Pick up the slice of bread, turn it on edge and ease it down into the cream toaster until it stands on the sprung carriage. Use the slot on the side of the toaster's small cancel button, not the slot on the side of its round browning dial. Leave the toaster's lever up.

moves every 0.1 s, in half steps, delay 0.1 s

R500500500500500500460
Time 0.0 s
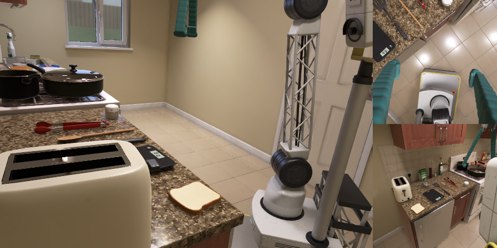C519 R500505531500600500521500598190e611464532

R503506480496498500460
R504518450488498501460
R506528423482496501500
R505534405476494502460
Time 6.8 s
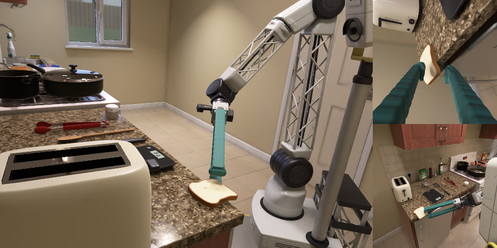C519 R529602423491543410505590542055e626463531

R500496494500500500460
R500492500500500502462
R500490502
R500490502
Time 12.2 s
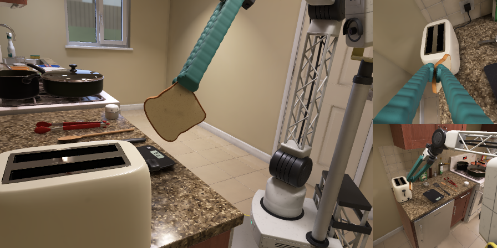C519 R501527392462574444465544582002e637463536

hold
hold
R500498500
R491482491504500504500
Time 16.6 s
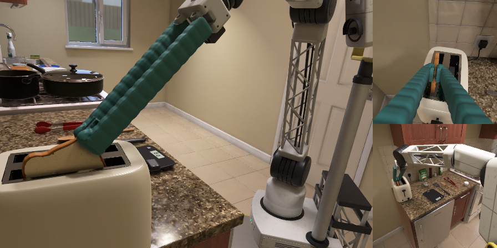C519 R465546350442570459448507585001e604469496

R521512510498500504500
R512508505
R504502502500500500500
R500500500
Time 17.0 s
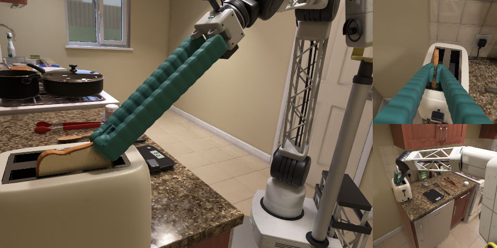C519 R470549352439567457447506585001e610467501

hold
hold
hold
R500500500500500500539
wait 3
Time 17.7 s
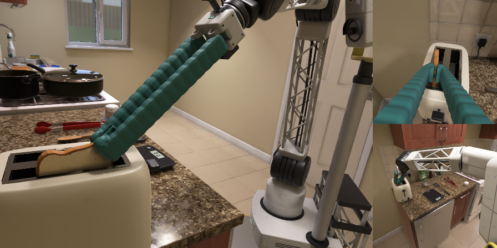C519 R470549352439567457447506585001e609467501

hold
hold
hold
hold
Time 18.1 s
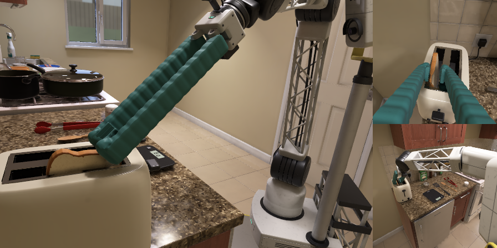C519 R470549352439566457447506585037e609467501

hold
hold
R506488506
R519470515
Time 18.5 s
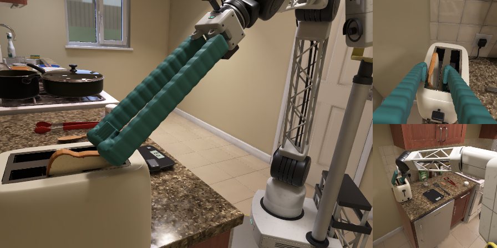C519 R470548352439567457447506585045e610467501

R534450524
R546436529
R555428536
R561428540
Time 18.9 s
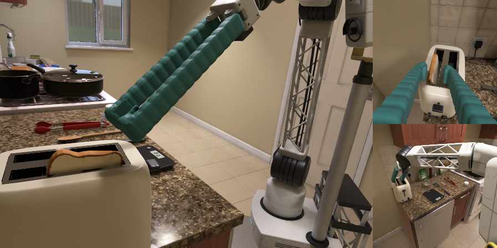C519 R478537357438566457447506585045e615466507

R559438538
R553450532
R536468521
R515486509
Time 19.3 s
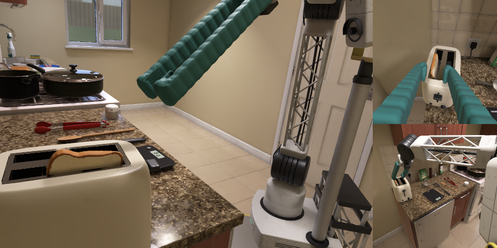C519 R490524365438566457447506585045e624464519

hold
hold
hold
hold
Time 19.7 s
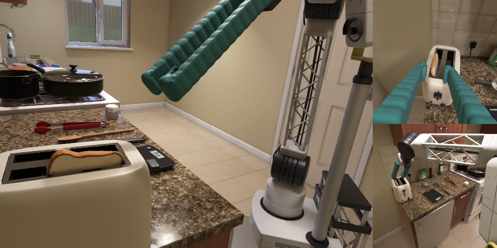C519 R490524365439566457447506585045e624464519

hold
hold
hold
hold
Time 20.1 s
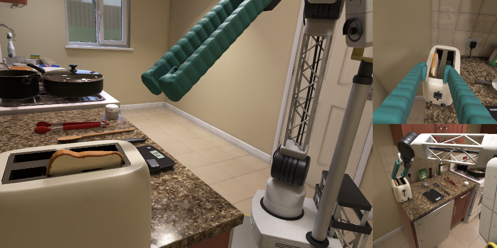C519 R490524365439567457447506585045e624464519

hold
hold
hold
hold
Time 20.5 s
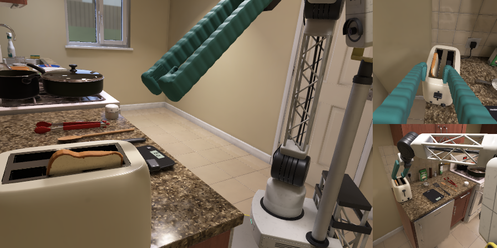C519 R490524365439566457447506585045e624464519

done
